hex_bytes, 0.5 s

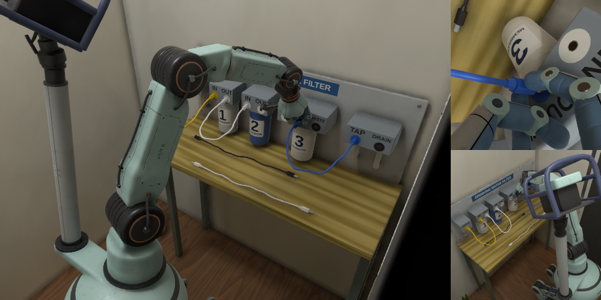R 236 623 1027, 28 89 37, 52 -46 72, 18, tips 0 28 100, 11 1 142, -12 0 142. Base. Camera 821, -1 58 81, 100 1 0

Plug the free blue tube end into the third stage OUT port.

800827807800800800F9880080080087F82282577C81A818800800800
